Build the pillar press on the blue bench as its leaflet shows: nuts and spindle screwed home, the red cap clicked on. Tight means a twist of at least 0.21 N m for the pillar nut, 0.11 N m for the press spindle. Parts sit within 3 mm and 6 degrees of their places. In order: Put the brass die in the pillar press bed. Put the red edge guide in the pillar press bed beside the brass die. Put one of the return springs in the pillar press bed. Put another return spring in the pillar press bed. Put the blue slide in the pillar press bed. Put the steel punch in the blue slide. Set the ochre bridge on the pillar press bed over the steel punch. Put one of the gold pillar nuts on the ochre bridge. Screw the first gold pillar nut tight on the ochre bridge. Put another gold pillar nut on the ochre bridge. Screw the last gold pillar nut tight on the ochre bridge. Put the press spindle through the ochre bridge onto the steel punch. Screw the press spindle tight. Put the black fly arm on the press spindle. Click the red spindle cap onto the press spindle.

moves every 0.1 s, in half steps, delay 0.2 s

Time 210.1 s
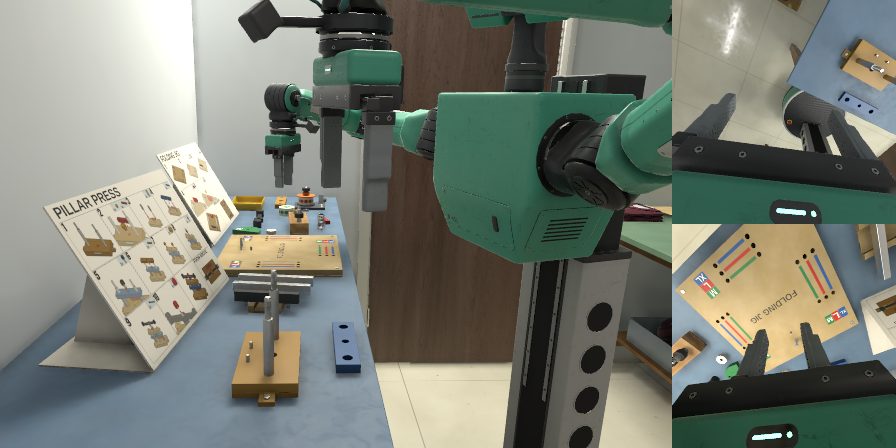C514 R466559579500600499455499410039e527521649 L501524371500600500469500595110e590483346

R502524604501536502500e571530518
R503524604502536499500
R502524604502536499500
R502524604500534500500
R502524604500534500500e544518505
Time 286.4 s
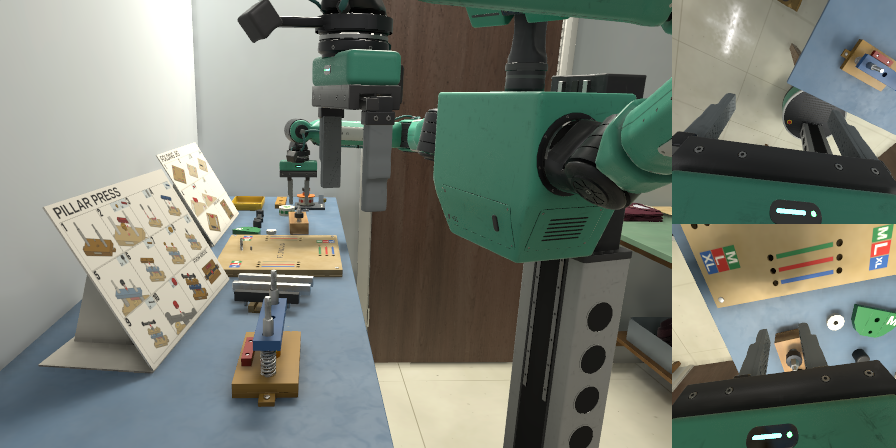C514 R472581636500600499400500498035e563529656 L501524371500600500469500595110e590484346

R497508595e500500500
R497510576e494500500
R497508549e494500500
R498506528
hold
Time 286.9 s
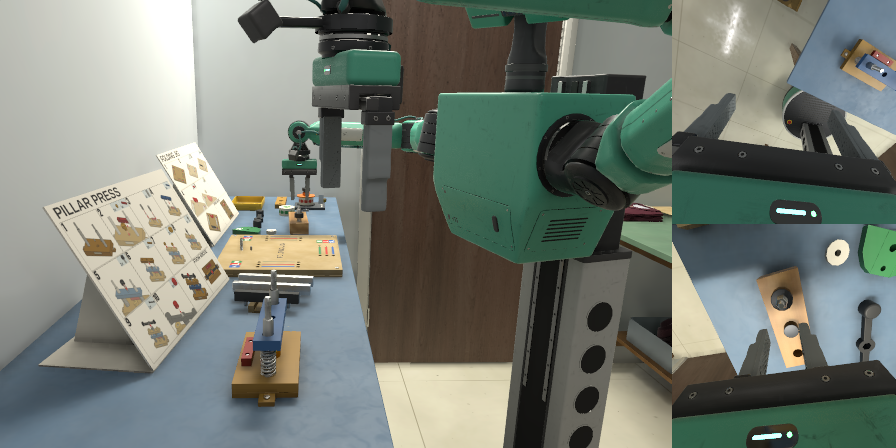C514 R471584660501600500400501498035e564530656 L501524371500600500469500595110e590483346

R501498502
hold
hold
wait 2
R503498497
R503498495
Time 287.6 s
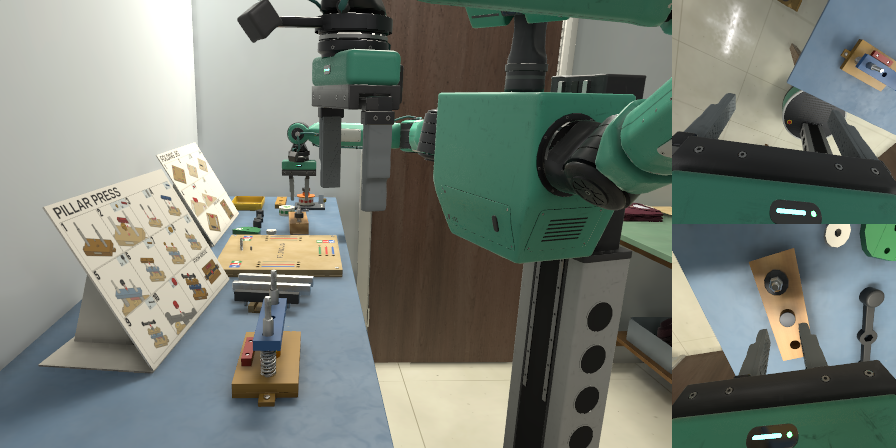C514 R471585664500600500400500498035e563530656 L501524371500600500469500595110e590483346

hold
hold
hold
R500504500
R497514503
R495530506499500503500
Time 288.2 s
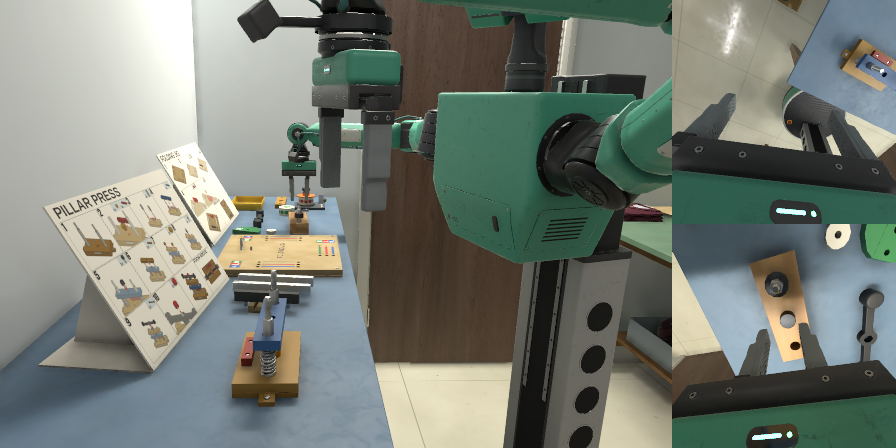C514 R471585664500600500400500498035e563530656 L501524371500600500469500595110e590483346

R497542505
R499544504
R501540502
R502528499e496506499
R501516497
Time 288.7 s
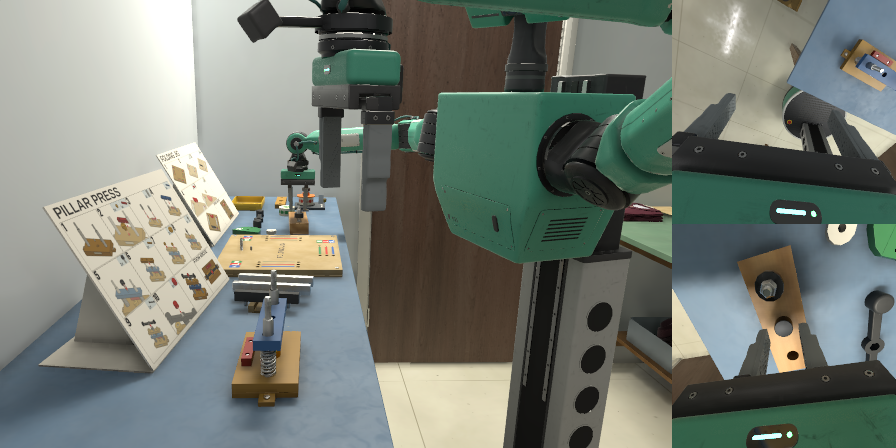C514 R469594665499600500400499498035e562529656 L501524371500600500469500595110e590483346

R501506497
hold
hold
R502498499500500500465
hold
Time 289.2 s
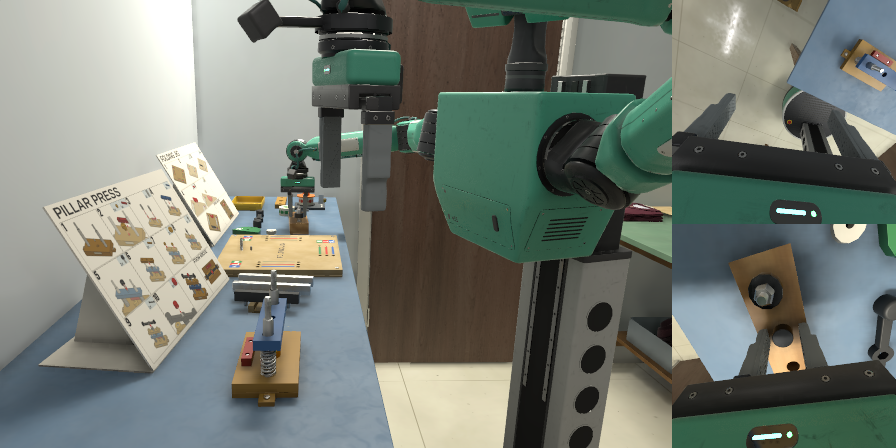C514 R469599665499600500400499498035e561530655 L501524371500600500469500595110e590483346

hold
hold
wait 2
R502488499
R502474499
R502458499
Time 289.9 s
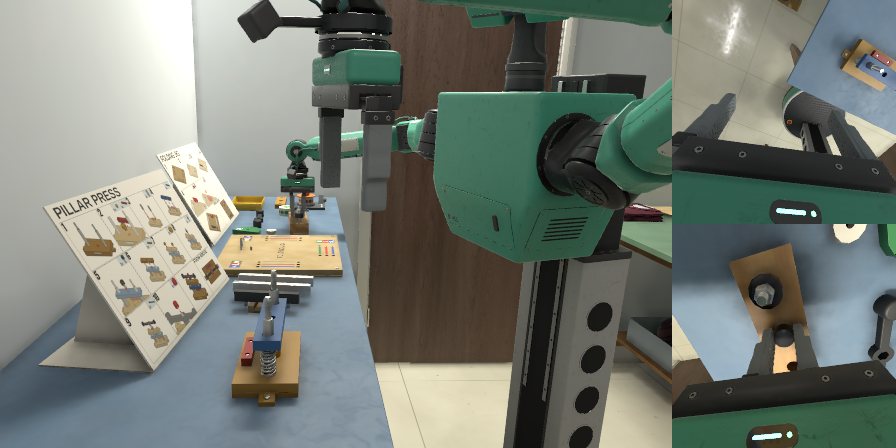C514 R469598665500600500400500498023e561530655 L501524371500600500469500595110e590483346

R503444497
R503438491e500504500
R504436480
R507438456
R510442432
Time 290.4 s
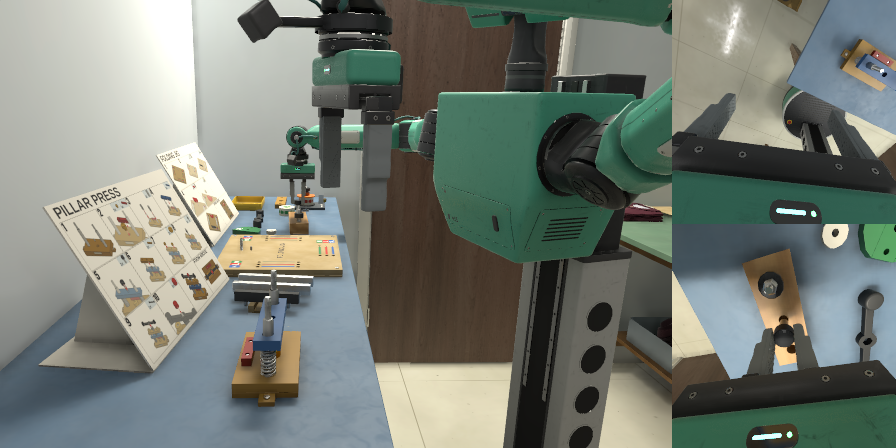C514 R469584663499600500400499498023e563530656 L501524371500600500469500595110e590483346

R510450413e500500500
R511458402e494504500
R511466396e487500500
R512472393e481498500
R512476391e472498498
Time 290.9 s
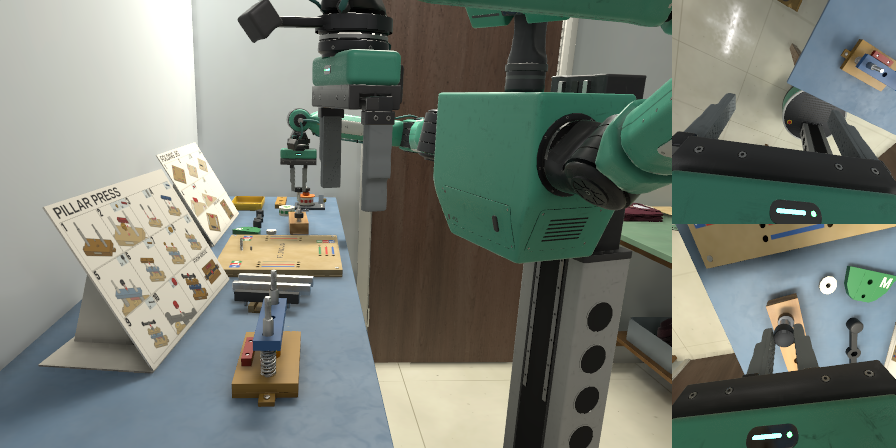C514 R471572640499600500400499498023e563530656 L501524371500600500469500595110e590483346

R514478391e470498499
R512480391500500500500e460490498
R514484391e455490497
R514484391e446490494
R512484391e436488491
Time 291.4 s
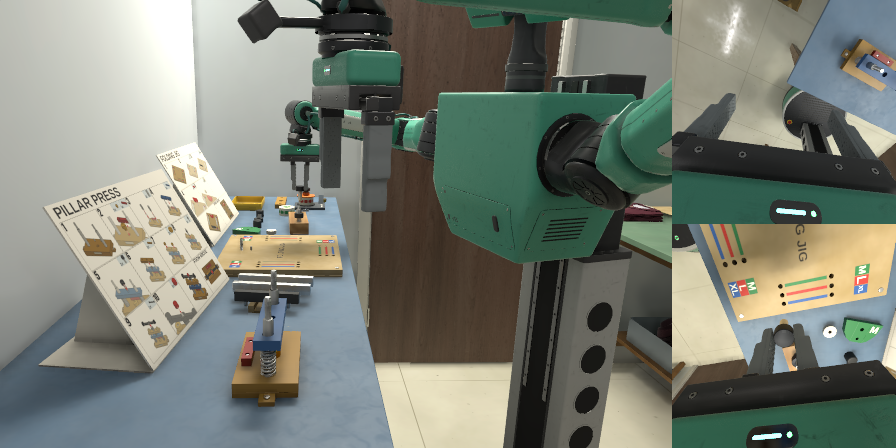C514 R474567610499600500400499498023e555528655 L501524371500600500469500595110e590483346

R514486391
R514486391
R514486391
R514486391500500500500
R514486391
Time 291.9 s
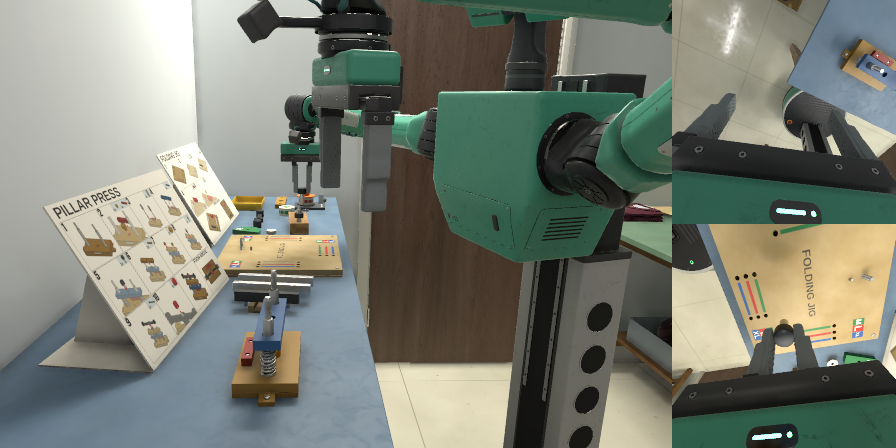C514 R477563581499600500400499498023e536523652 L501524371500600500469500595110e590483346

R514486391
R514486393
R514488393
R512488391e397468428
R510490392e400466416
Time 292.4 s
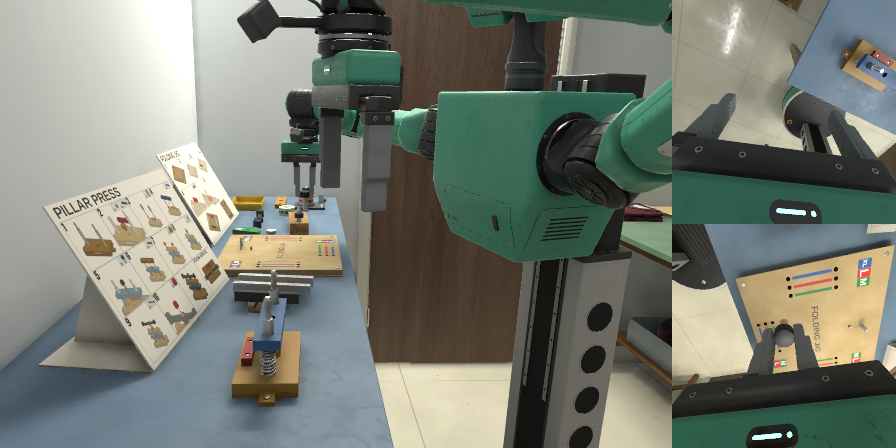C514 R481560551499600500400499498023e509516639 L501524371500600500469500595110e590483346

R510490392e406466408
R510492392e412470400
R507494391e419474396
R505496391e428476391
R504498392
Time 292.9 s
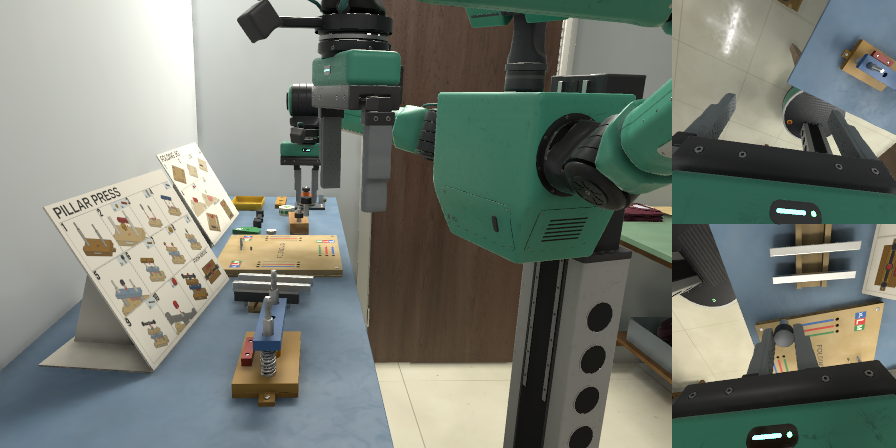C514 R483558524500600500400500498023e488508620 L501524371500600500469500595110e590483346

R502500392
R498504394501500502500
R495506392
R493510393e469496388
R490512394e477498394
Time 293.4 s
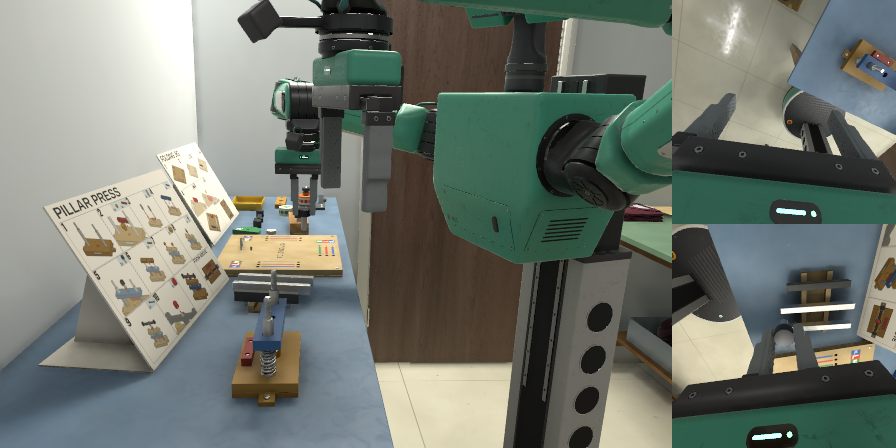C514 R483559491500600501400500498023e469503583 L501524371500600500469500595110e590483346

R486516395e483504394
R484518396
R482522397
R479524400
R477528402
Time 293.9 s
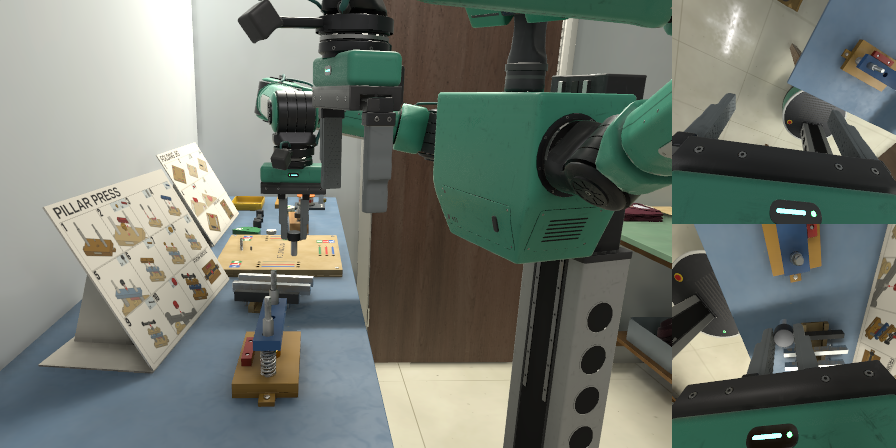C514 R479564462500600501400500498023e465504553 L501524371500600500469500595110e590483346

R477528407
R478528419
R480526437
R485520461
R492516482
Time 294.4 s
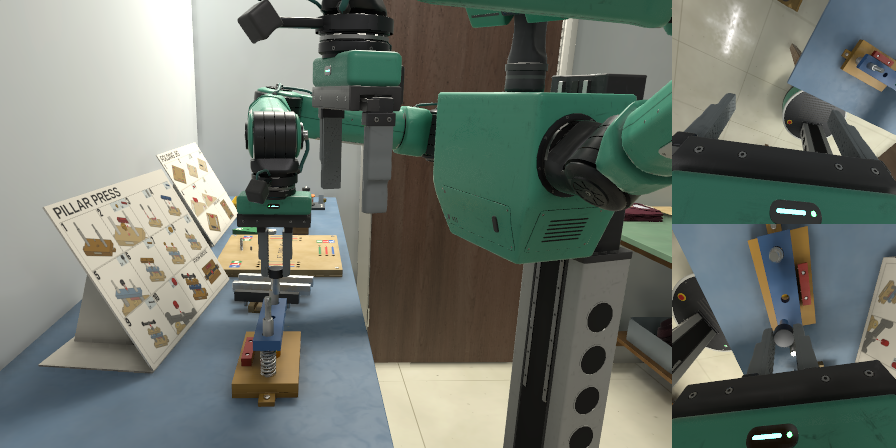C514 R474571439500600501400500498023e467509533 L501524370500600500469500595110e590483346

R496508495
hold
hold
hold
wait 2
R500498506
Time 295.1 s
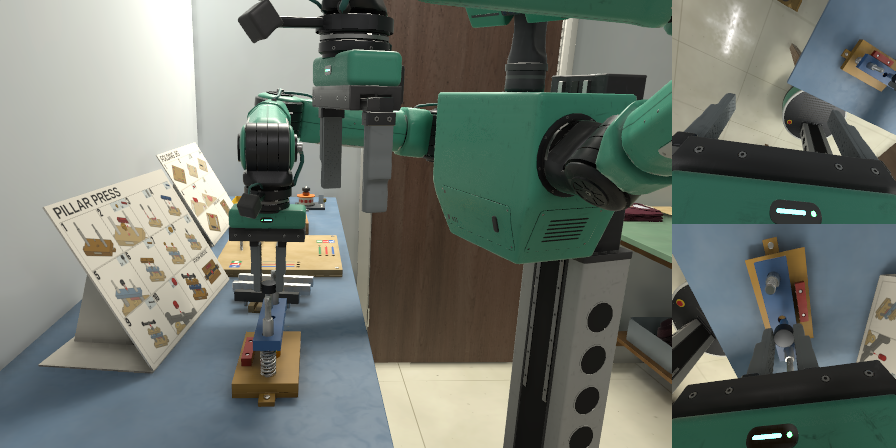C514 R473574435499600501400499498023e468512528 L501524371500600500469500595110e590483346

R501498508
hold
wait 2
R504504501
R506512500
R506514500
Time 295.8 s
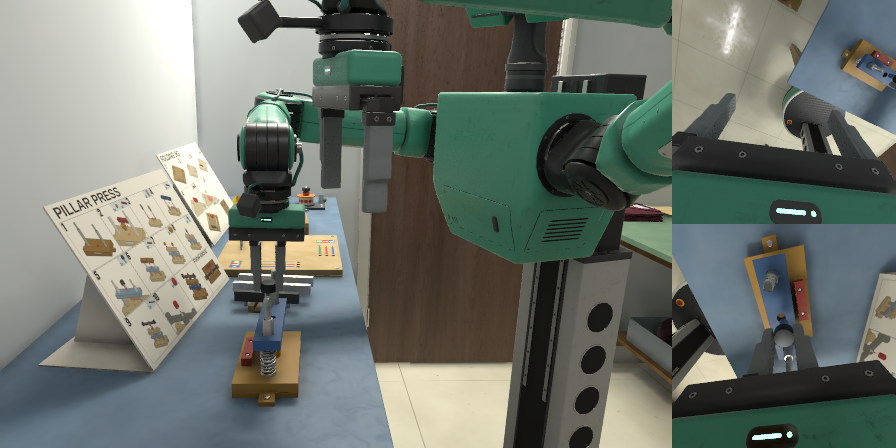C514 R472574436499600501400499498023e468512528 L501524371500600500469500595110e590483346

R503512501
R501510504
R502506506
R501504504
R503504501
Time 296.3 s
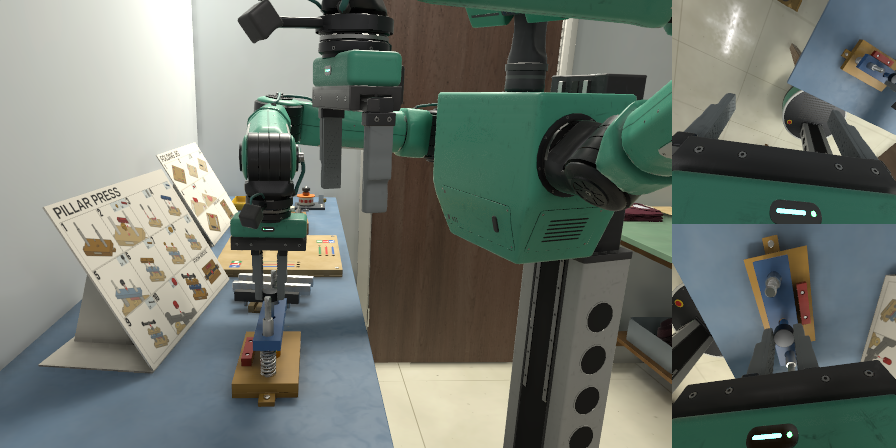C514 R473578435499600501400499498023e468514528 L501524371500600500469500595110e590483346

hold
hold
R501498502497500499500
hold
hold
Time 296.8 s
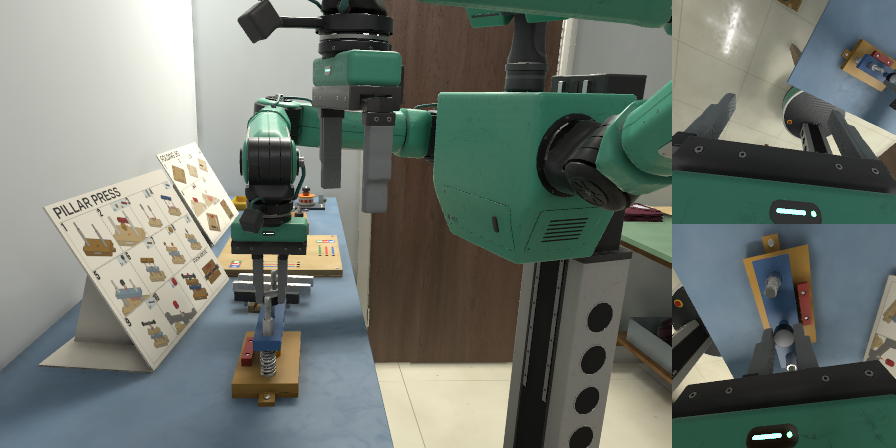C514 R473579435499600501400499498023e468515528 L501524371500600500469500595110e590483346

R503504501
R503512501
R501520502
R501524502
R501522502
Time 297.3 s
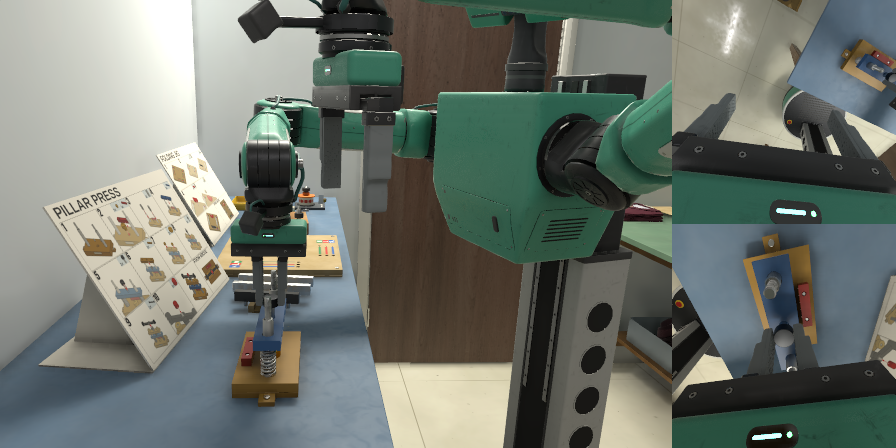C514 R473581436500600500400500498023e468516528 L501524371500600500469500595110e590483346

R503514501
hold
R502500499500500500510
hold
R501498502
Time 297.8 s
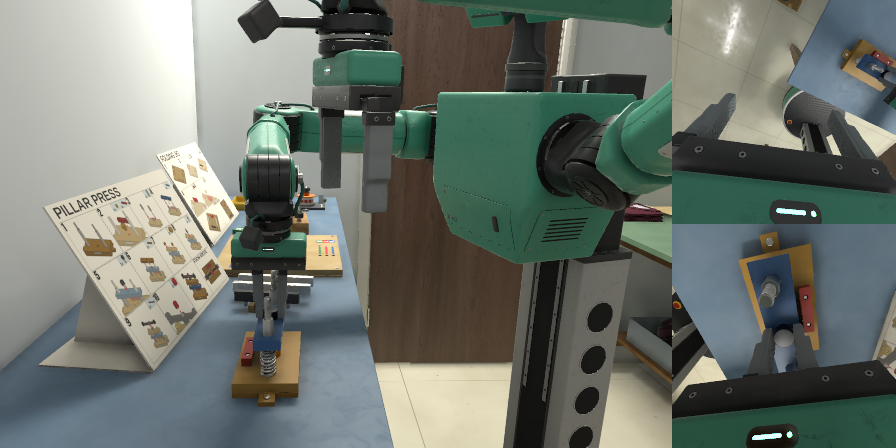C514 R473586436500600500400500498024e468518527 L501524371500600500469500595110e590483346

hold
hold
hold
hold
hold
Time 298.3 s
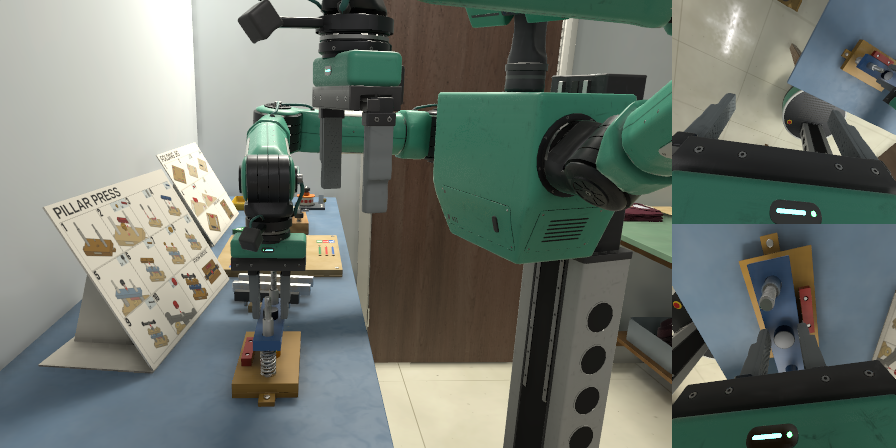C514 R473586435500600500400500498033e468518527 L501524371500600500469500595110e590483346

R501488504
R501476504
R503462510
R502454518
R501448542
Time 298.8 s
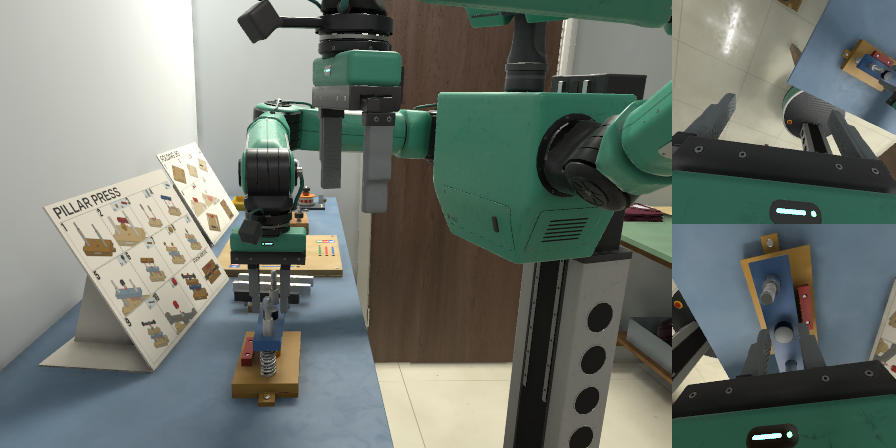C514 R473581436500600500400500498033e468516528 L501524371500600500469500595110e590483346

R500444565e490464562
R497446589
R495454602500500500500
R490466608
R489480611
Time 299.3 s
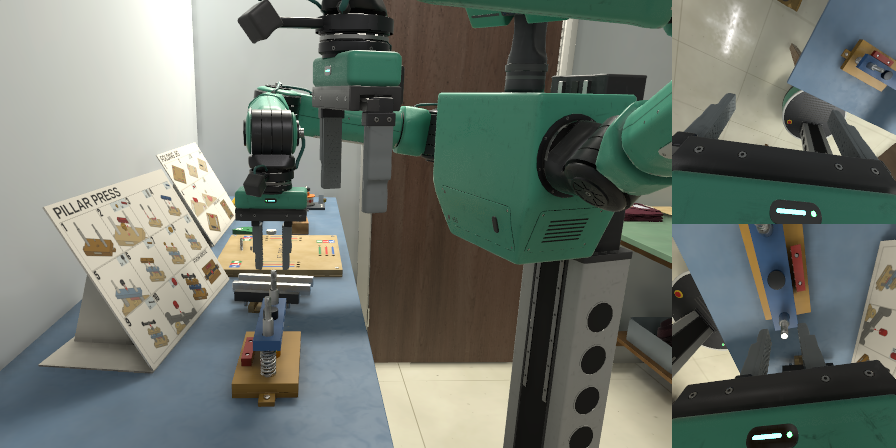C514 R472568454499600500400499498033e465507547 L501524371500600500469500595110e590483346

R489502612
R491520610
R493536605
R495548598500500500500e517524593
R499552582e517522574
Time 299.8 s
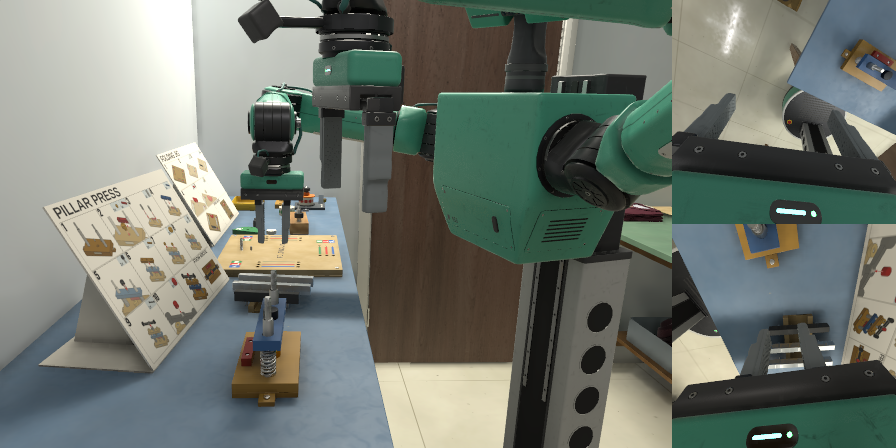C514 R469568480499600500400499498033e466508571 L501524371500600500469500595110e590483346

R501546563
R502536539
R502524520
R501510508
hold
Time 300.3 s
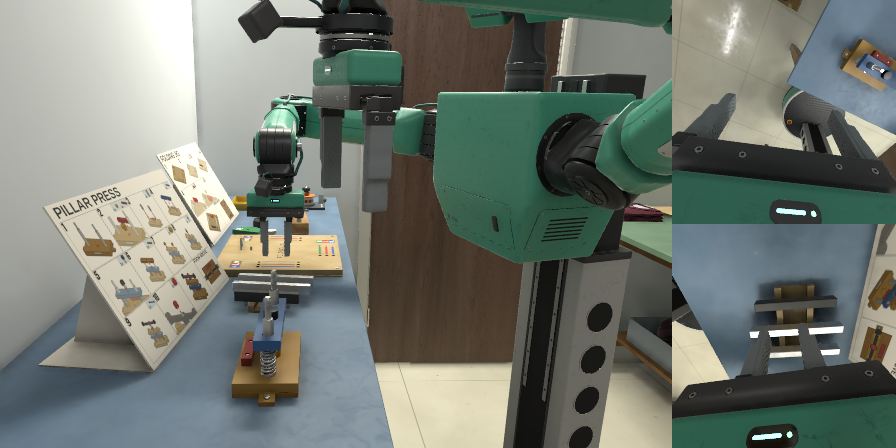C514 R469581498499600500400499498033e470515590 L501524371500600500469500595110e590483345

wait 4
R502500499
hold
hold
hold
B499497502
B498487509
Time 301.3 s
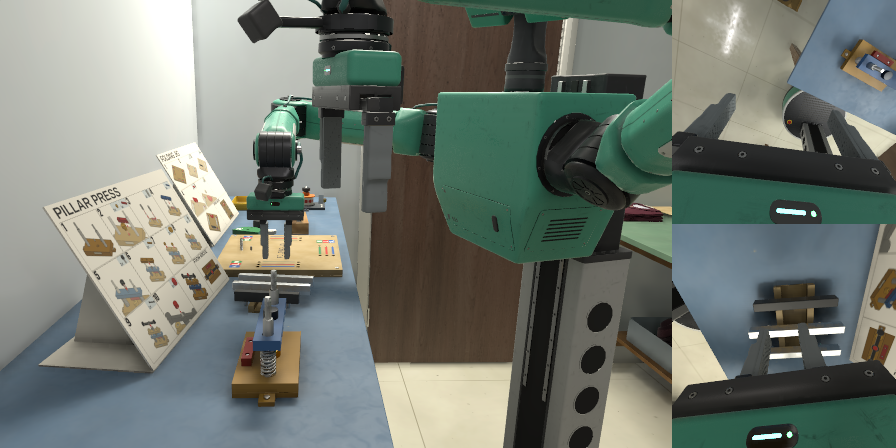C514 R469582498499600500400499498033e470515590 L501524371500600500469500595110e590483346

B496473518
B495460526
B494450533
B493443538
B492440540
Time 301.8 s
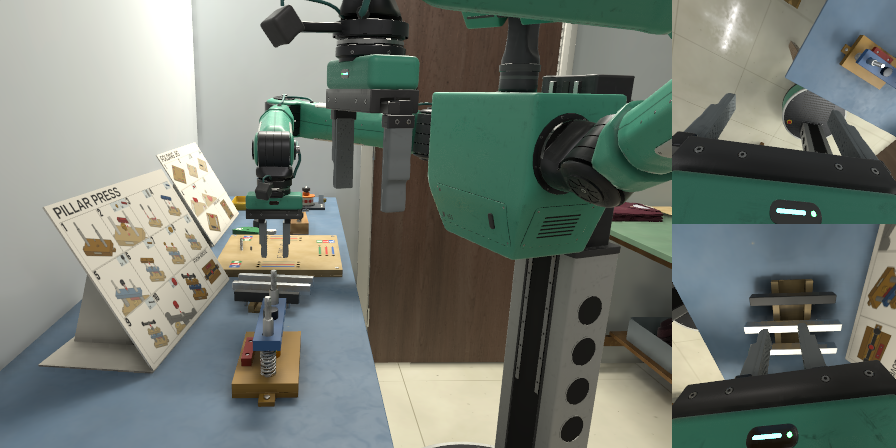C514 R467581501499600500400499493033e464515595 L506525376500600501464499593110e596483356

B493441539
B494446536
B494453531
B495464524
B497477515
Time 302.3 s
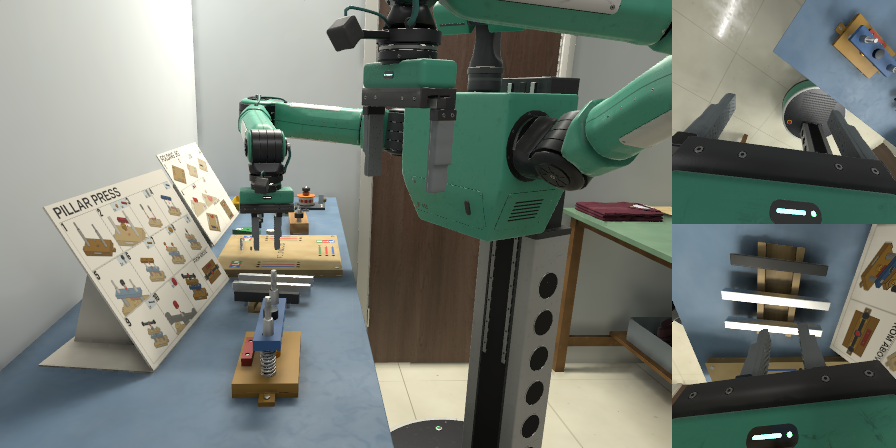C514 R461582514499600500403499478033e442515605 L518524397500600500450500587110e611483392

hold
hold
hold
hold
hold
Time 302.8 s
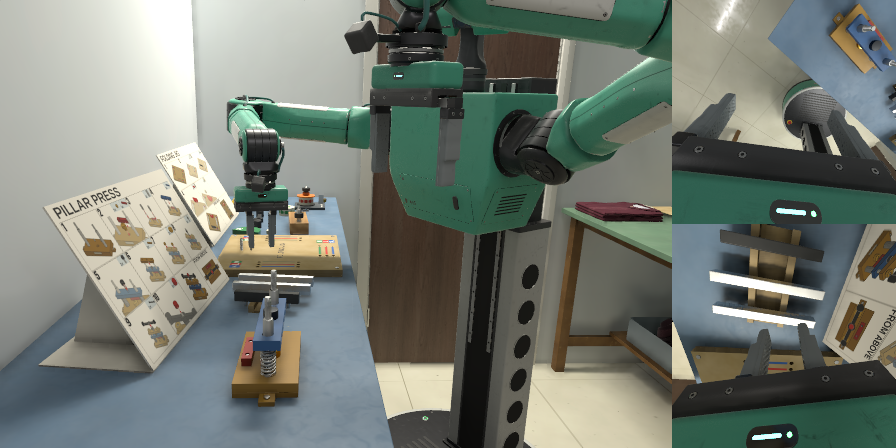C514 R459582516499600500403499474033e438515607 L520524401500600500447500585110e613483398

hold
hold
hold
hold
hold
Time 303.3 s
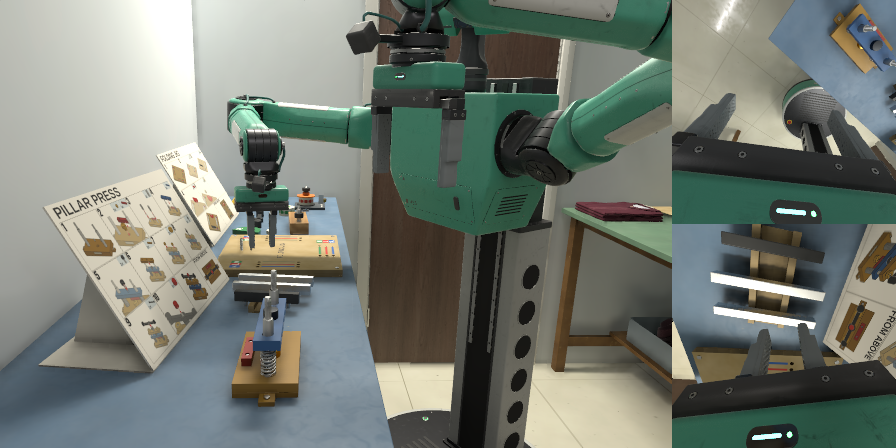C514 R459582517499600500403499474033e438515607 L520524401500600500447500585110e613483398

R499494511500502500514
R498488521500506500500
R496482539500512500500
R492478559500518500500
R488476581500524500500
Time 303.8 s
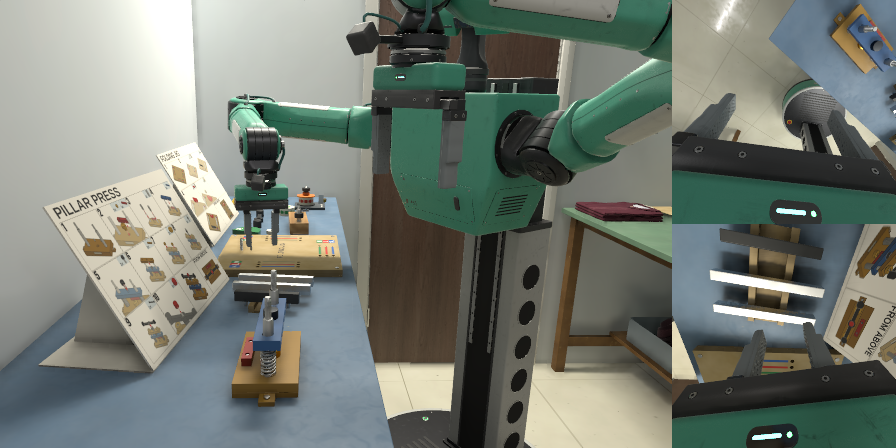C514 R458580519499600500403499477047e439514612 L521524401500600500447500585110e613483398

R485476599500530500500
R484476608500534500500
R483476610500538500500e548496611
R484478608500538500500
R485480604502538499500
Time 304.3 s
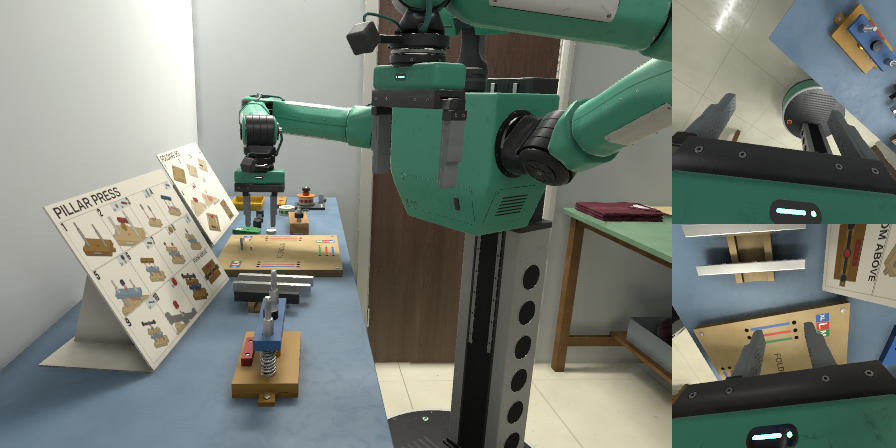C514 R454574544499600499400499504047e448514640 L521524401500600500447500585110e613483398

R484480602502538499500
R481480600500538500500
R483482600500538500500
R485482597502538499500
R485482593502540499500
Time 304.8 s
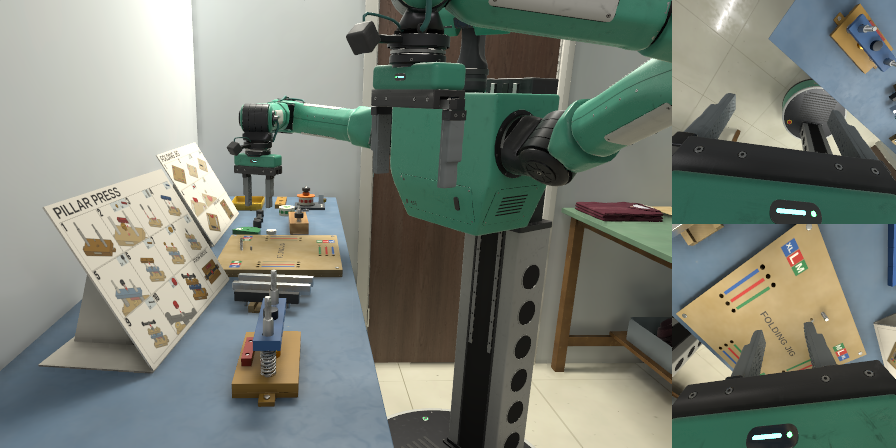C514 R449569572499600499408500539047e467518666 L520524401500600500447500585110e613483398

R485484591502540499500
R484484589502538499500
R484484589501538502500
R484486589501538502500
R484486589502538499500e558520530
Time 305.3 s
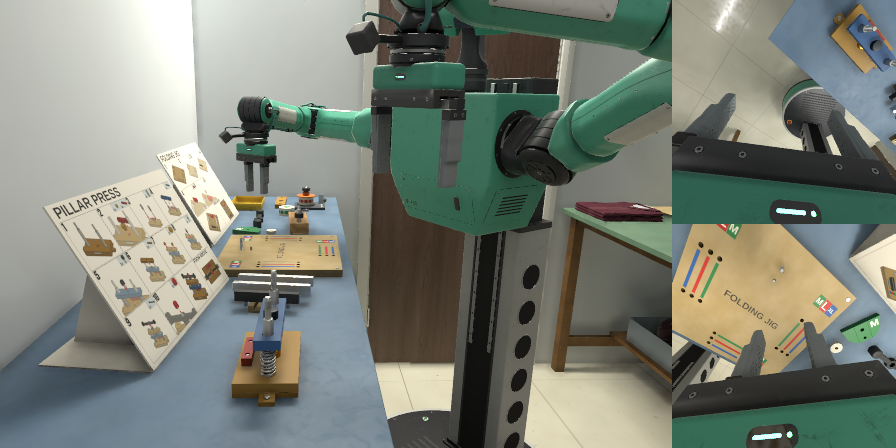C514 R444564597500600500428500570047e486523682 L520524401500600500447500585110e613483398

R485486586502538499500e549520522
R485488585502538499500e549520522
R485490586500538500500e548520518
R485490586501538502500
R487490586502538499500
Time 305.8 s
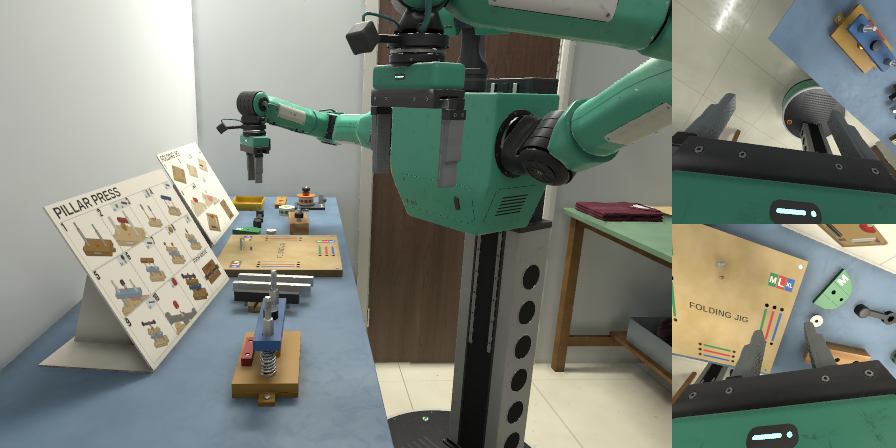C514 R440561621500600500458500591047e502529689 L520524401500600500447500585110e613483398

R489492585502538499500e543484516
R489496585502538499500e545472517
R491498585501538502500e542470512
R492498587501538502500e534482508
R492500588500540500500e534486508
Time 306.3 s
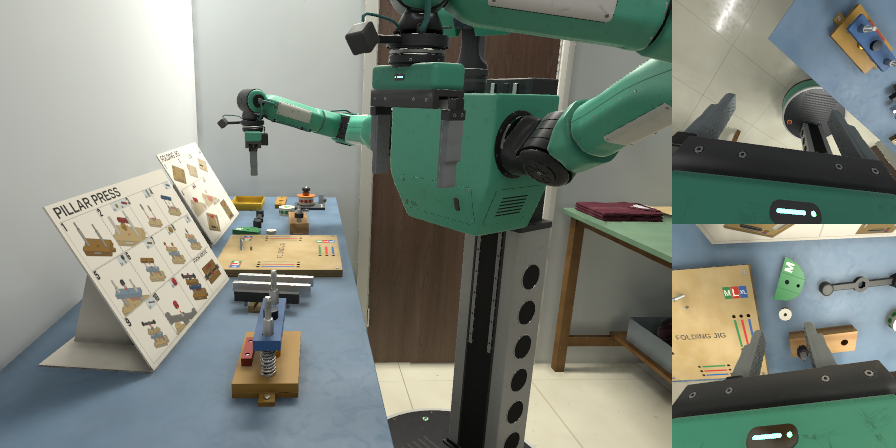C514 R436560645500600500493500600047e514526693 L520524401500600500447500585110e613484398

R496506587500540500500e532480507
R496508587503538501500e530478507
R499510589503538501500e526486502
R501512588500538500500e522498503
R504514587500538500500e518504503
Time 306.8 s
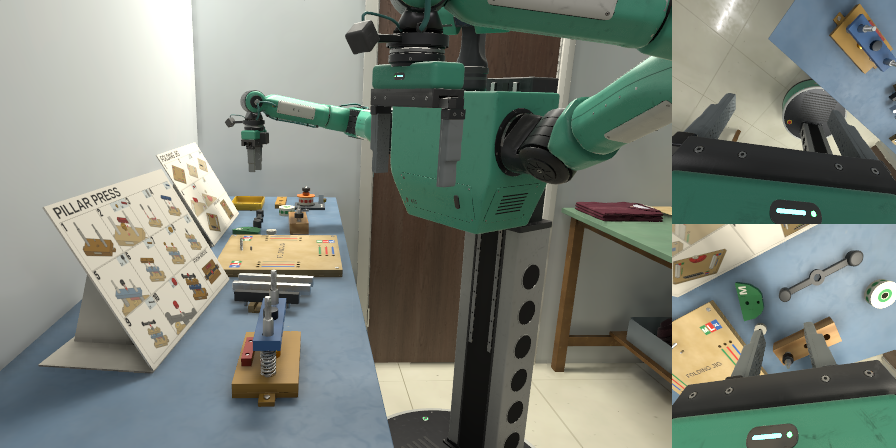C514 R434561669500600500530500595047e523521695 L520524402500600500447500585110e613483398

R505518589502538499500
R507520590503538501500
R509522589501538502500
R512524591500538500500e509504501
R510526591502538499500e504508501
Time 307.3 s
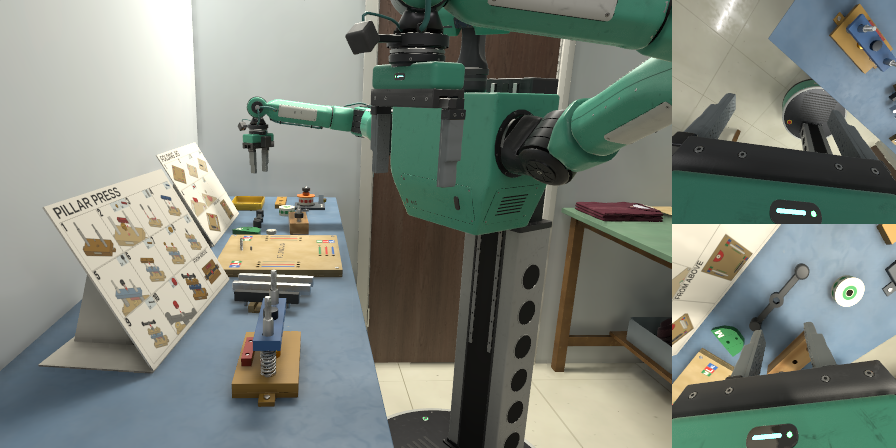C514 R435567693500600500562500579047e528521695 L520524402500600500447500585110e613483398

R513528593503538501500
R513530594501538502500
R516532598500540500500
R516534598502538499500e483508499
R519538599503538501500e478514497 Le497504499
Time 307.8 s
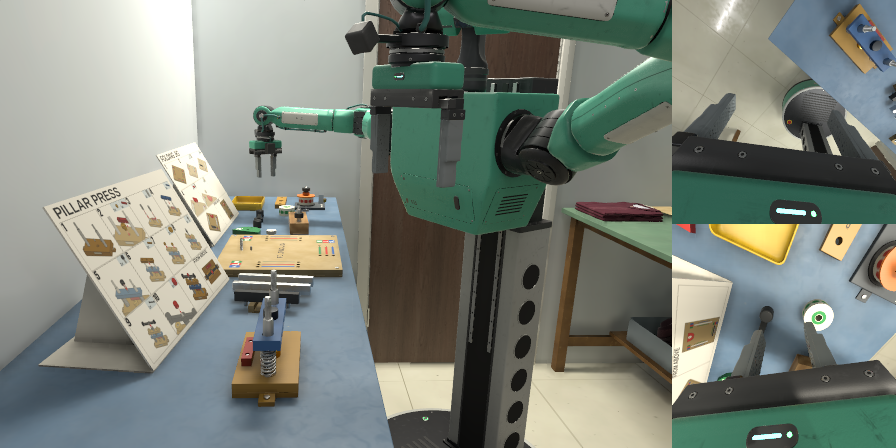C514 R437574716500600499584500555047e528522695 L520524402500600500447500585110e613483398

R517540600503538501500e471516495
R519540599500536500500
R517542593500532500500
R516538577503526501500
R512530559503520501500
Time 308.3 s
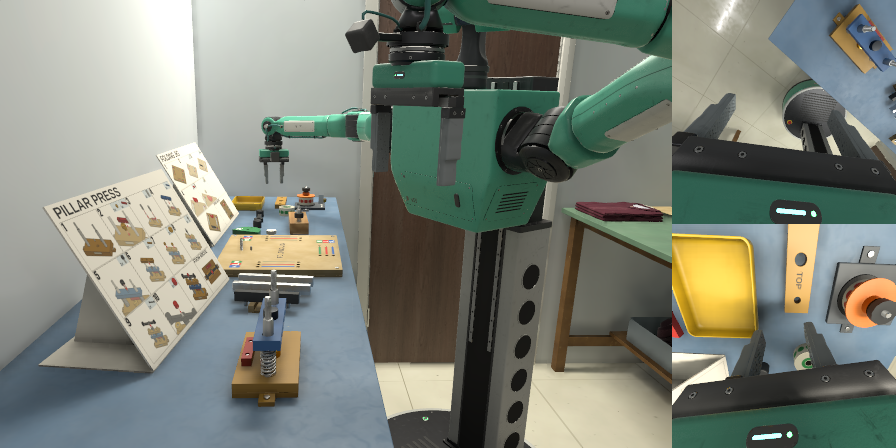C514 R442585744500600499598500521047e520525694 L520524402500600500447500585110e613483398

R508522539503514501500
R505514522503508501500
R503506510
hold
hold
